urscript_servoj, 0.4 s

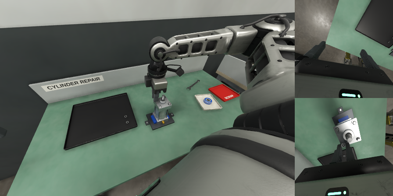R joints 111 64 -112 124 -84 83 -12, 360 -249 160, 0 0 -100, -94 35 0, 14. L joints -31 133 36 112 123 -74 42, 395 257 252, 0 0 -100, 0 -100 0, 110. Torso joints 452. Base. Head -33 45. Camera 108 -44 478, 59 -39 -71, -54 -84 0
servoj([1.9395, 1.1152, -1.9473, 2.1599, -1.4596, 1.4454, -0.2100]) # right
rq_move(224) # right
servoj([-0.5491, 2.3255, 0.6255, 1.9484, 2.1433, -1.2971, 0.7299]) # left
rq_move(0) # left
set_torso([0.452])
set_base([0.000, 0.000, 0.0000])
set_head([-0.5753, 0.7838])

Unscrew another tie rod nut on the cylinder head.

servoj([1.9152, 1.1230, -1.9175, 2.1655, -1.4655, 1.4580, -0.4893]) # right
rq_move(200) # right
servoj([-0.5486, 2.3260, 0.6263, 1.9475, 2.1442, -1.2979, 0.7294]) # left
set_head([-0.5735, 0.7837])
